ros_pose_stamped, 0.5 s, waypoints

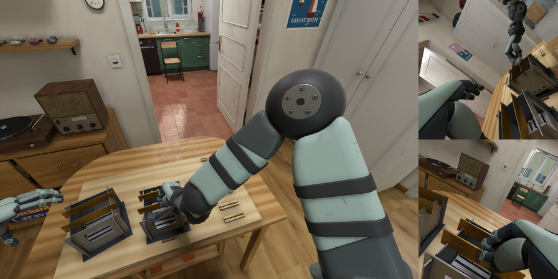R 446 27 158, 14 44 -89, 99 -4 13, 0, tips 13 37 104, 19 45 105, 6 45 105, -8 36 46. L 445 306 233, 19 -37 -91, -42 81 -42, 81, tips 13 22 96, 18 -101 97, 3 -102 98, -10 -102 95. Base. Camera 135 -25 644, 73 -25 -63, -32 -95 0
right_pose: {position: {x: 0.4462, y: 0.0272, z: 0.1578}, orientation: {x: -0.690, y: -0.683, z: -0.211, w: 0.112}}
right_gripper: {position: 0.0000}
right_thumb: {thumb_x: 0.0128, thumb_y: 0.0366, thumb_z: 0.1037}
right_index: {index_x: 0.0191, index_y: 0.0446, index_z: 0.1050}
right_middle: {middle_x: 0.0058, middle_y: 0.0445, middle_z: 0.1052}
right_ring: {ring_x: -0.0083, ring_y: 0.0359, ring_z: 0.0464}
left_pose: {position: {x: 0.4451, y: 0.3058, z: 0.2329}, orientation: {x: -0.230, y: 0.949, z: -0.208, w: 0.050}}
left_gripper: {position: 0.0806}
left_thumb: {thumb_x: 0.0129, thumb_y: 0.0224, thumb_z: 0.0962}
left_index: {index_x: 0.0177, index_y: -0.1010, index_z: 0.0969}
left_middle: {middle_x: 0.0035, middle_y: -0.1018, middle_z: 0.0977}
left_ring: {ring_x: -0.0105, ring_y: -0.1020, ring_z: 0.0949}
base: {forward: 0.0000, left: 0.0000, turn_left: 0.000}

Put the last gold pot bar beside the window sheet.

right_pose: {position: {x: 0.4461, y: 0.0276, z: 0.1541}, orientation: {x: -0.690, y: -0.683, z: -0.211, w: 0.112}}
right_thumb: {thumb_x: 0.0168, thumb_y: 0.0635, thumb_z: 0.0877}
right_index: {index_x: 0.0162, index_y: 0.0300, index_z: 0.0976}
right_middle: {middle_x: 0.0038, middle_y: 0.0290, middle_z: 0.0957}
right_ring: {ring_x: -0.0083, ring_y: 0.0360, ring_z: 0.0464}
left_pose: {position: {x: 0.4451, y: 0.3060, z: 0.2329}, orientation: {x: -0.229, y: 0.949, z: -0.209, w: 0.050}}
left_thumb: {thumb_x: 0.0129, thumb_y: 0.0225, thumb_z: 0.0961}
left_index: {index_x: 0.0177, index_y: -0.1014, index_z: 0.0966}
left_middle: {middle_x: 0.0035, middle_y: -0.1019, middle_z: 0.0972}
left_ring: {ring_x: -0.0106, ring_y: -0.1021, ring_z: 0.0945}
